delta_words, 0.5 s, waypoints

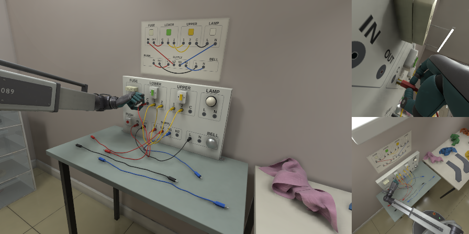R -149 202 829, 88 47 7, 47 -86 -17, 0, tips 18 35 105, 19 59 103, 7 32 73, -8 30 66, -18 31 59. Base. Camera 1191, 2 29 96, 100 -8 0

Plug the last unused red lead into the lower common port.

R right 3 away 7 tipaway 0t500502498i501495497m500500500r500500498l501500501 B500500500
